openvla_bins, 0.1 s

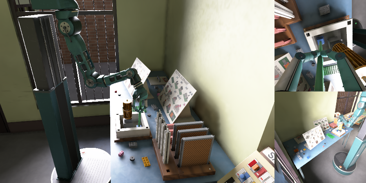R 16 119 1193, -2 91 42, -79 -27 55, 7, tips 0 -9 151, 8 5 150, -15 9 153. Base. Camera 1565, -1 -90 -44

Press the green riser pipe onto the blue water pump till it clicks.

128 127 128 128 128 128 0 128 128 128 128 128 128 128 128 128 128 128 128
